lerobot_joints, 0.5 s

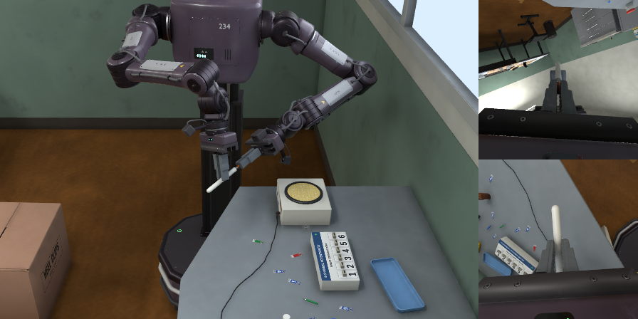R joints 81 4 -74 70 -84 -25 16, 576 74 216, 31 16 -94, -67 -66 -33, 10. L joints 2 61 -29 123 -6 -8 27, 524 123 226, 74 -62 -24, 66 62 42, 4. Torso joints 754. Base. Camera 1860 205 1056, -85 -6 -52, -8 100 2
{"right_j1.pos": 81.3, "right_j2.pos": 4.2, "right_j3.pos": -74.1, "right_j4.pos": 69.5, "right_j5.pos": -83.8, "right_j6.pos": -25.3, "right_j7.pos": 15.9, "right_grip.pos": 10, "left_j1.pos": 2.3, "left_j2.pos": 61.3, "left_j3.pos": -29.2, "left_j4.pos": 122.7, "left_j5.pos": -6.3, "left_j6.pos": -7.7, "left_j7.pos": 26.6, "left_grip.pos": 3, "t1.pos": 753.8, "forward.pos": 0.0, "left.pos": 0.0, "turn_left.pos": 0.0}

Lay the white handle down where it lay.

{"right_j1.pos": 81.2, "right_j2.pos": 4.2, "right_j3.pos": -74.1, "right_j4.pos": 69.5, "right_j5.pos": -83.7, "right_j6.pos": -25.3, "right_j7.pos": 15.9, "right_grip.pos": 0, "left_j1.pos": -3.4, "left_j2.pos": 54.8, "left_j3.pos": -19.5, "left_j4.pos": 122.5, "left_j5.pos": -14.4, "left_j6.pos": -8.2, "left_j7.pos": 86.2, "left_grip.pos": 0, "t1.pos": 754.6, "forward.pos": 0.0, "left.pos": 0.0, "turn_left.pos": 0.0}
